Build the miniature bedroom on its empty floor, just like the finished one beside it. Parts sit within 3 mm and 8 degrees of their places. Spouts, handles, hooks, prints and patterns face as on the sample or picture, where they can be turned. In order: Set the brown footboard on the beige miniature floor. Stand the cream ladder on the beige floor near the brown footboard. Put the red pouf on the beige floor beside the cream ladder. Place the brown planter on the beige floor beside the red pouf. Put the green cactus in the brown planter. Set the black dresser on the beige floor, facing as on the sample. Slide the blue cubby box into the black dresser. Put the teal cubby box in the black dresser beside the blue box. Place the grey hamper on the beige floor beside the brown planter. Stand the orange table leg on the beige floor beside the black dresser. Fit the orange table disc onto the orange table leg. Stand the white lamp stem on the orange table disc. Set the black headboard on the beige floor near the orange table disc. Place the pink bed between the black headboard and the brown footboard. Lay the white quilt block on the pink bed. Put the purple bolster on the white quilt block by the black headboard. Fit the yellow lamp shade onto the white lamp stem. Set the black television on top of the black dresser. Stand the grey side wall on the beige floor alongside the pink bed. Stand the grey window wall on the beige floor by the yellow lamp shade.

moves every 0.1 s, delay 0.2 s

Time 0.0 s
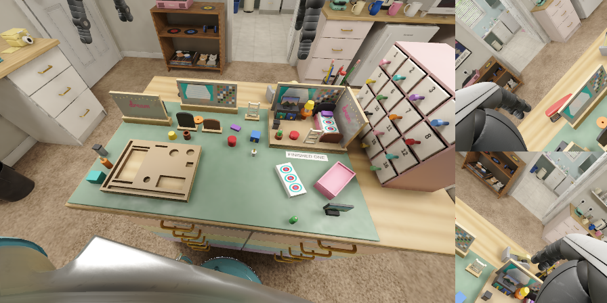C554 R530526330500600500524500597096t515488623i521606624m504606625e587499275 L441528346500600500477500403096t515512623i521394624m504394625e384520292 E514554

hold
R500501500 L500501500
Re501498500 Le499498498
Le498493496
R500501500e502493498 Le496491494
Re502492498 L500501500e496491493
Re502490497 Le496489493
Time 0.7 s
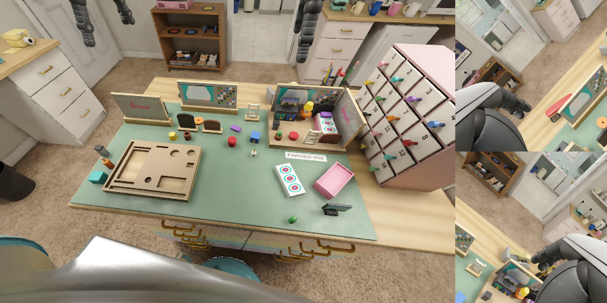C554 R530530331500600500524500597096t515488623i521606624m504606625e588501276 L441531348500600500477500403096t515512623i521394624m504394625e383522292 E514554

R500501500e502490497 Le495487492
Re502489497 Le496487492
R500500500e501490498 Le496487493
R500500500e501491498 L500500500e497488494
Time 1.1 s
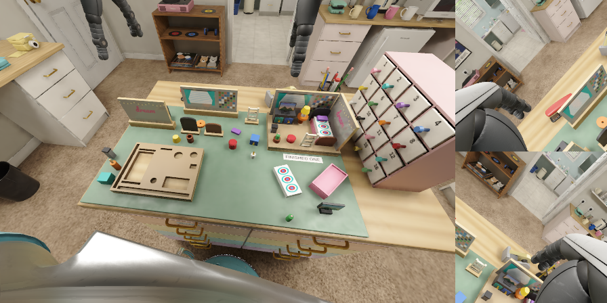C554 R531537334500600500524500597096t515488623i521606624m504606625e590503277 L442538351500600500477500403096t515512623i521394624m504394625e382523291 E514554

Re501493498 Le497491495
R500499500e501495499 L500499500e498493497
Re500496499
R500499500
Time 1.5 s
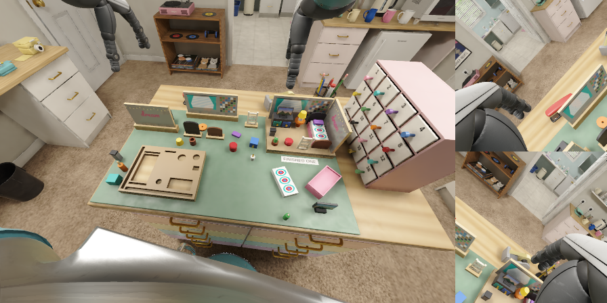C554 R531543336500600500524500597096t515488623i521606624m504606625e590507279 L443544353500600500477500403096t515512623i521394624m504394625e381526292 E514554

hold
hold
hold
hold
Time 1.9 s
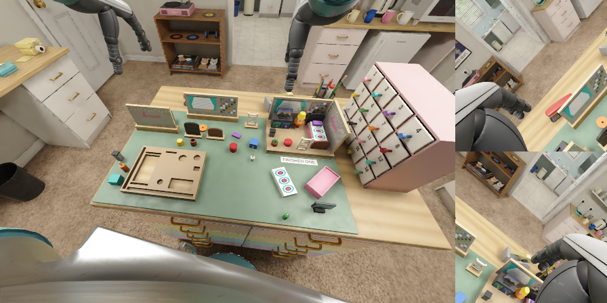C554 R531544336500600500524500597096t515488623i521606624m504606625e591507279 L443545353500600500477500403096t515512623i521394624m504394625e382527292 E514554

R506495497500499500500 L500500500
R513490493500498500500
R521489487500497500500
R528492482500496500500
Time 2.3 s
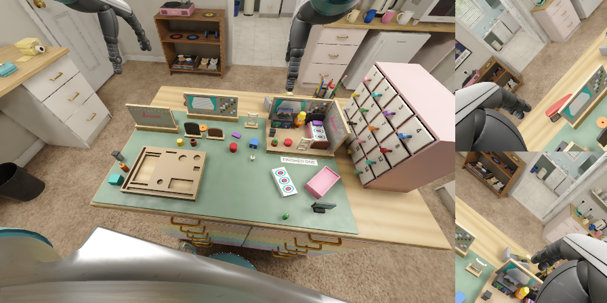C554 R534542335500600500522500597096t515488623i521606624m504606625e593507277 L443545353500600500477500403096t515512623i521394624m504394625e382527292 E514554

R535495478500494500500
R540496476500493500500
R544498474499493500500
R545499473499493500500
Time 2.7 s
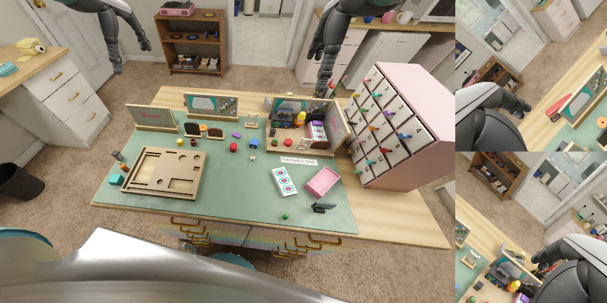C554 R546540328500600501515500599096t515488623i521606624m504606625e608509267 L443545353500600500477500403096t515512623i521394624m504394625e382527292 E514554

R545501472499493500500
R545503472500493500500
R544509473500493500500
R543516474499493499500
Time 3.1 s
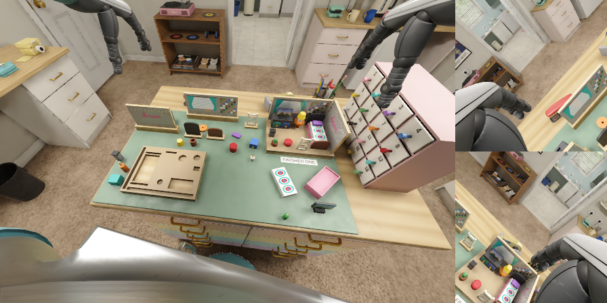C554 R565539316500600500505500600096t515488623i521606624m504606625e623516249 L443545353500600500477500403096t515512623i521394624m504394625e382527292 E514554

R539524477499493500500
R535532479500494500500
R529540483500496500500
R522544487499497500500
